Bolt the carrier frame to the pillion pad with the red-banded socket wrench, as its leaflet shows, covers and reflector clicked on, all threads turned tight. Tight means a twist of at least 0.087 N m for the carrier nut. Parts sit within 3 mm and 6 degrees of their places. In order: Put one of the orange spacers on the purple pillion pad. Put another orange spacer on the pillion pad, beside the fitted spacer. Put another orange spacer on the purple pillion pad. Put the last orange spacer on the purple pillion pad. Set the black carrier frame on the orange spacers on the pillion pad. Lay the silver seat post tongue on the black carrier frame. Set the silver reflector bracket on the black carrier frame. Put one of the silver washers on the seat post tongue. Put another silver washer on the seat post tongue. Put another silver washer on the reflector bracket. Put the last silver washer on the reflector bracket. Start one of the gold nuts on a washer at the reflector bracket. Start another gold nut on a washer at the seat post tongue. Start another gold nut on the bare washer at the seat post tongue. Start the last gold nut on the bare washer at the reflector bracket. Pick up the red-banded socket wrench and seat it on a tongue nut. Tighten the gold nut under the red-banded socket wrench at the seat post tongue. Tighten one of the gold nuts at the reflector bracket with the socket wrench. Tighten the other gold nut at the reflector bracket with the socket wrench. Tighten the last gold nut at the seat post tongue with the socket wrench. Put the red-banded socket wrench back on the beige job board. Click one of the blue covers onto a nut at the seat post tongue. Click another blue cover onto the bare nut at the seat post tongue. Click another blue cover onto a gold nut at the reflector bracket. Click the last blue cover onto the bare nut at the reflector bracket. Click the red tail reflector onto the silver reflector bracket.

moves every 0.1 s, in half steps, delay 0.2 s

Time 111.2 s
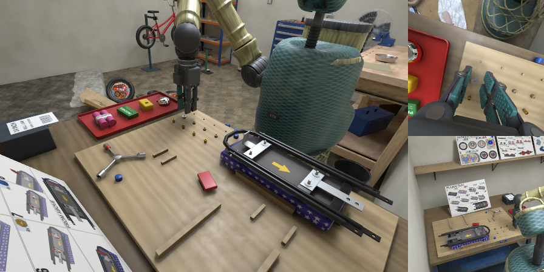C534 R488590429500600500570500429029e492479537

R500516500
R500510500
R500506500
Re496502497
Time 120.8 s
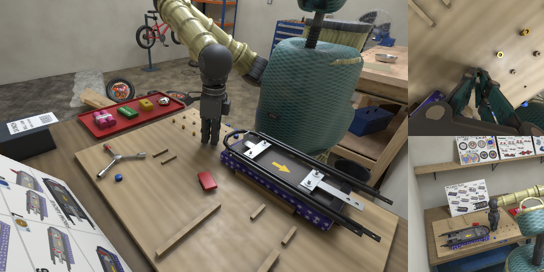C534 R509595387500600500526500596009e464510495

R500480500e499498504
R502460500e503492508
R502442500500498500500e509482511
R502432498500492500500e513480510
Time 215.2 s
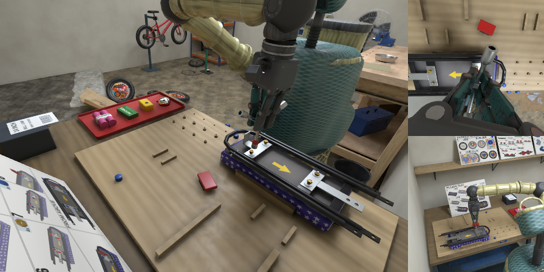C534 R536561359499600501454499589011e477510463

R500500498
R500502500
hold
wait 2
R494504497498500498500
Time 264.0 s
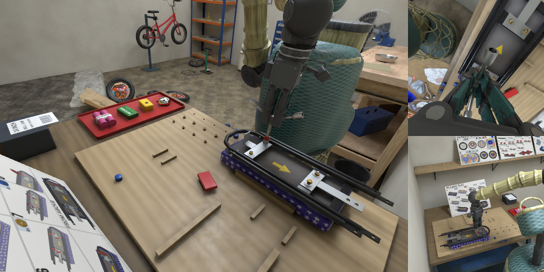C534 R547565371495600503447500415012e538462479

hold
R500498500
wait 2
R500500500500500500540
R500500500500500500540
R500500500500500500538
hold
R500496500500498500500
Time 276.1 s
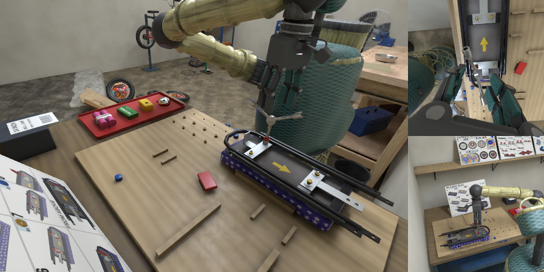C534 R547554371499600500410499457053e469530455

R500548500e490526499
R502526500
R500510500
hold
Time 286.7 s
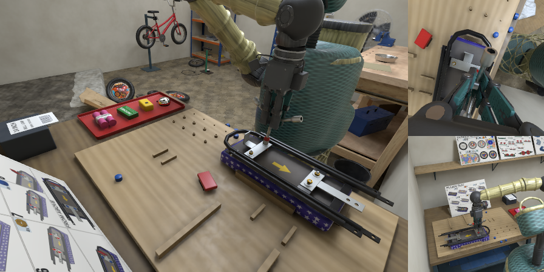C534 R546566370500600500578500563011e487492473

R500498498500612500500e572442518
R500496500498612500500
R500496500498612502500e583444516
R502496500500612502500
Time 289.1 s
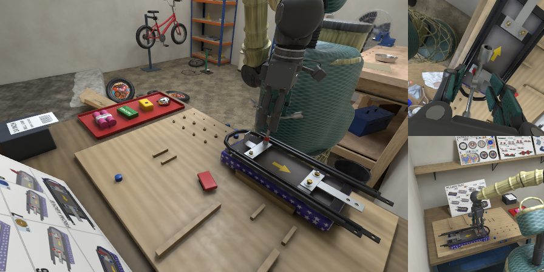C534 R546566370500600500446499416054e539461481

R500450502500434500500e437514515
R500460500500412500500e422524507
R500474500502398500500e411536498
R500486500502394500500e411542490
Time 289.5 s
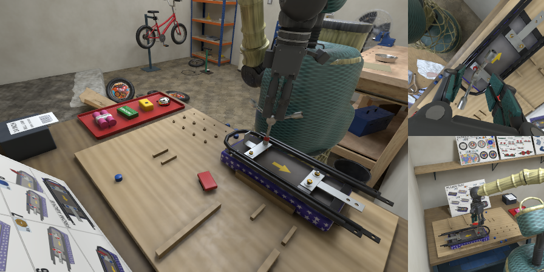C534 R546558371499600499467499405054e530463484

R500494500502394500500e413548486
R502500500502394500500
R500502500500392500500e424552479
R500502500500392500500e424556479
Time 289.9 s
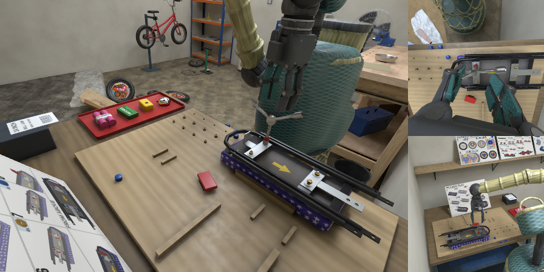C534 R546553371500600500552500415054e511472483

R500502500500392500500
R502500498502392500500e441558474
R502500500502392500500
R500502500502392500500e449558473
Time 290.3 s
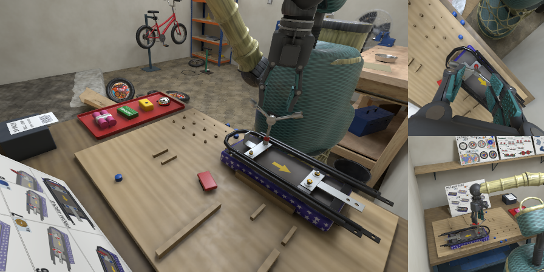C534 R546553371499600499598500481054e495483478

R500502500500392500500
R502502500500392500500e457558472
R502500500502392500500
R500502500502392500500e468558469
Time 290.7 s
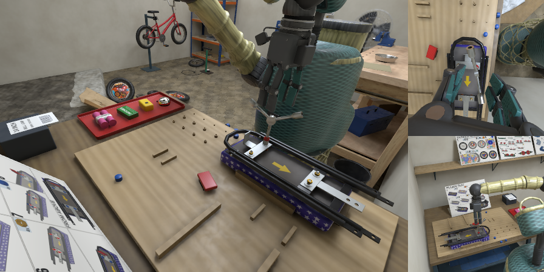C534 R546553370499600499580501560054e484496473

R502502500502392500500
R502502500502392500500e474558470
R502500500500392500500
R500500498500392498500e478558471
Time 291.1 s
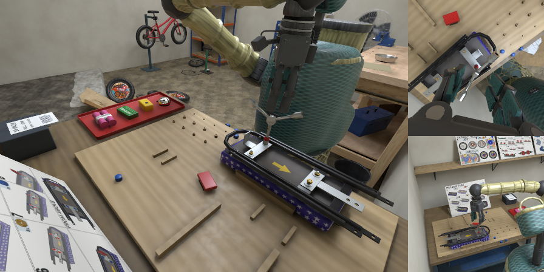C534 R546553371499600500509501600054e476508466

R500500500502392498500
R500502500502392500500e486554470
R502500500500392500500
R502502500500392500500e490552470
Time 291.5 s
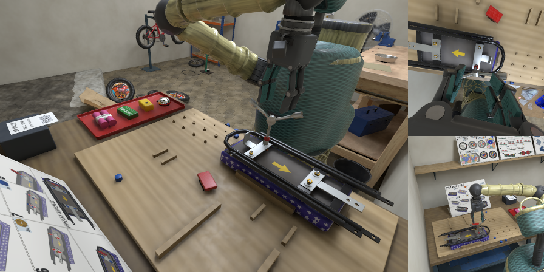C534 R546553370500600499432500574054e471521460

R500502500500394500500
R500504498502402500500e497518490
R502506500502410500500e504476513
R502518502500434500500e499478518
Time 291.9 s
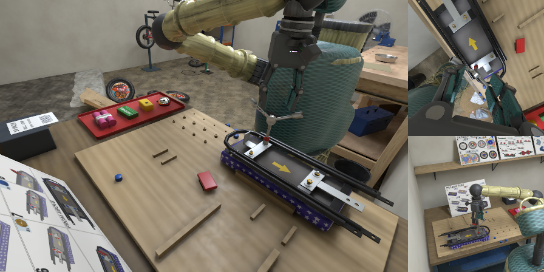C534 R546553370500600499400500500054e469532454

R500540502500470500500
R498556498
R500554498
R502536500e490522499
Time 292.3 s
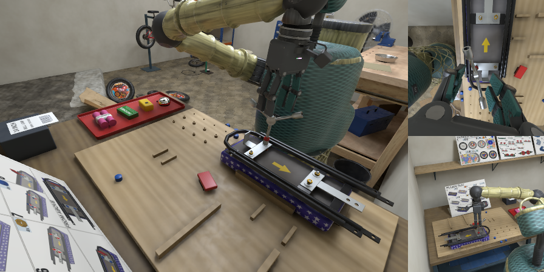C534 R546558371499600500412499453054e468530456

R500516500
hold
hold
hold
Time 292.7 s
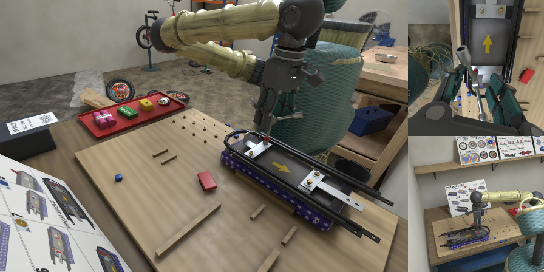C534 R546566370499600500412499453054e467535455

hold
hold
R502498502
hold
hold
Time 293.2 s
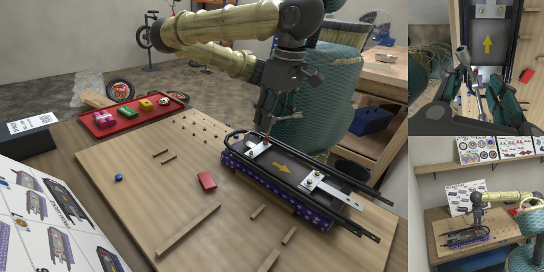C534 R546566370499600500411499454054e467535456

hold
R500500500498532500460
R500500500498564500460e504472515
R500498502500586502460e508464517
R500500500500602500500
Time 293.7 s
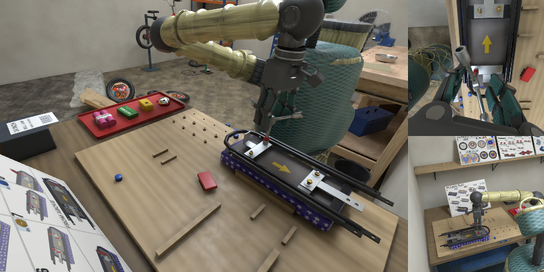C534 R547566371500600500410499457054e467533457

R500500500500606500497e515450522
R500498500500606500500e515452520
R500498500500608500497e519448521
R500498500500608502500e521446523
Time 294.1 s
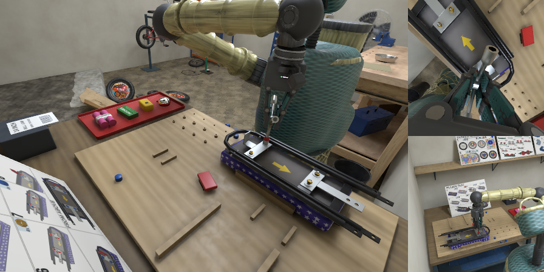C534 R546566371499600500406500534012e469523461

R500498500498606502500
R500498500498606502500e529444524
R500498500500608500500
R500498498500612500500e535442521
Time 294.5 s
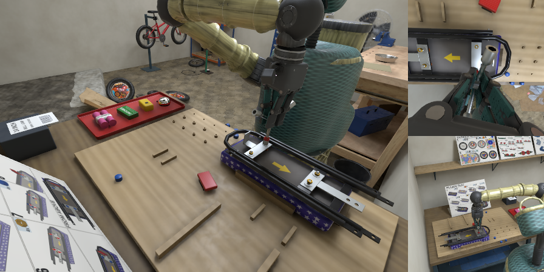C534 R546566371499600499461500592011e474511466

R500498500500612502500
R500498500500612502500e545440522
R500498500498612502500
R500498498498612500500e554440522
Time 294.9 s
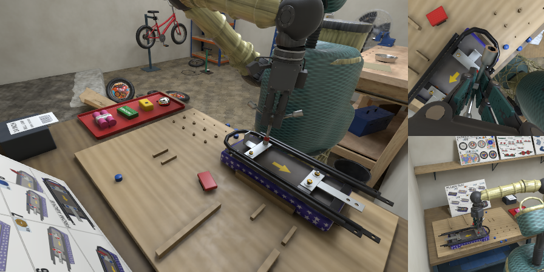C534 R546566371500600500544500590011e482498471

R500498500498612500500e556442520
R500498500500612500500
R500498500500612502500e572440518
R502496498500614502500
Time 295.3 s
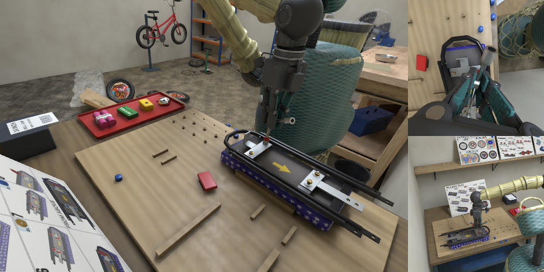C534 R546566371500600500597500525011e494485476

R500496500498612502500e585444516
R500496500498612502500
R500498500500612500500e594452509
R502498498500612500500
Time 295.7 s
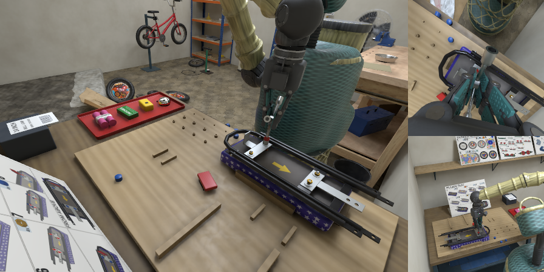C534 R546566371500600500582500442011e511472479

R500498498498612500500e602462504
R500498500498612502500
R500498500498600500500e566482501
R502498500500584500500e498500502
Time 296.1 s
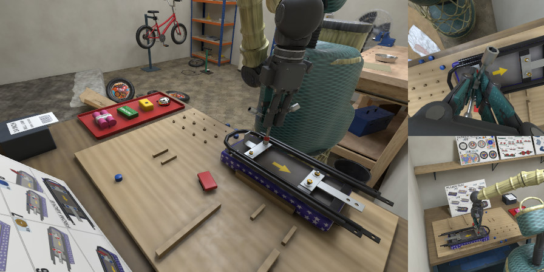C534 R546566371500600500509500400011e533463481

R498500500500556500500e473506502
R498500500500524500500
hold
hold
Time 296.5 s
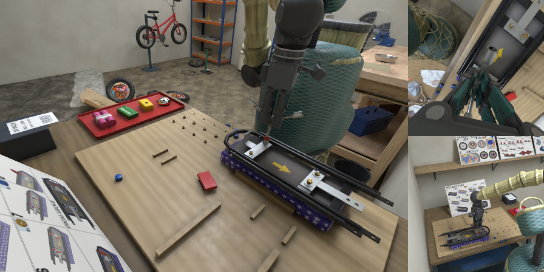C534 R546566371500600500448500415011e538461481

R500498500500498500540
R500498500498500500540
R500500500498500500540
R500500502500500500527
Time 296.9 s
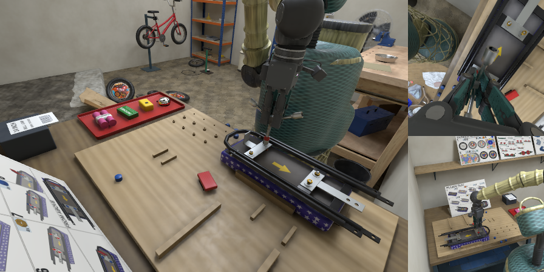C534 R546566371500600500446500416012e538461481

R500500500
R500486500500492500500
R502466500500482500500
R500452500500460500500e462506515
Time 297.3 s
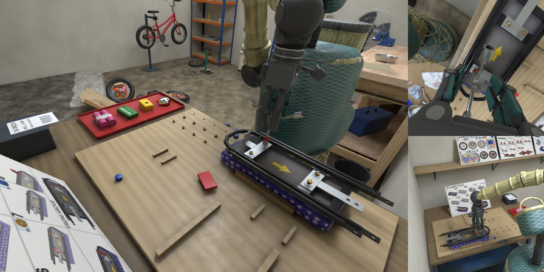C534 R546566371500600499446499416055e538461481

R502450500502434502500e436516513
R500460500502416500500e422524507
R500474502502406500500e417532501
R500486500502404500500e418538495
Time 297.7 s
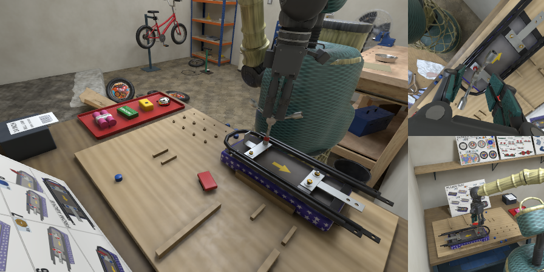C534 R547557371499600499475499403054e530463484

R500494500500404500500e421542489
R500500500500404500500
R500502500502404500500e430546482
R500502500502404500500
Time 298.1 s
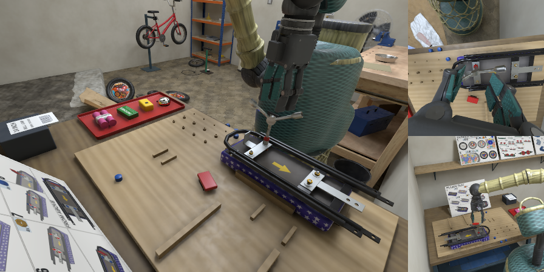C534 R547553371499600499546500411054e512471483

R500502498502402500500e438550479
R502500500500404500500
R502500500500404500500e444552478
R502504500502408500500
